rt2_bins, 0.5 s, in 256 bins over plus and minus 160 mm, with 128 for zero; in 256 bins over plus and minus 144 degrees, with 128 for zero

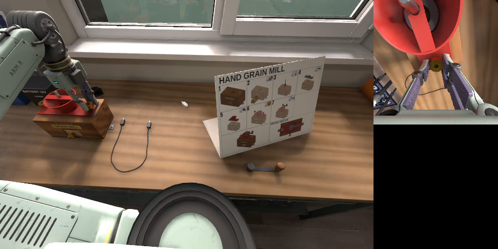R 614 390 948, 0 0 -100, 96 -27 0, 25. Base. Camera 231 4 1342, 61 4 -79, 6 -100 0

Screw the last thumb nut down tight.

0 128 128 128 128 128 135 169 128 128 128
